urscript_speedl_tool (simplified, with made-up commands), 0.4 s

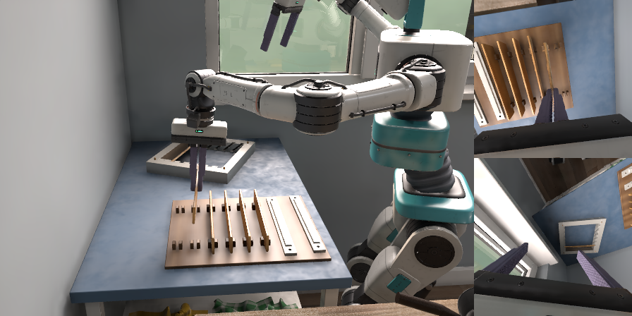R 127 184 1469, -29 94 18, -54 0 -84, 128. L -101 464 963, -8 100 0, -100 -8 -4, 5. Base. Camera 572, 0 38 93, 100 0 0

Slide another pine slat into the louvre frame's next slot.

right: speedl(in_tool([0.000, 0.000, 0.000, 0.00, 0.00, 0.00]), a=5)
right: rq_move(0)
left: speedl(in_tool([-0.231, -0.022, -0.001, -0.46, -0.04, 0.22]), a=5)
left: rq_move(255)
set_base([0.000, 0.000, 0.000])
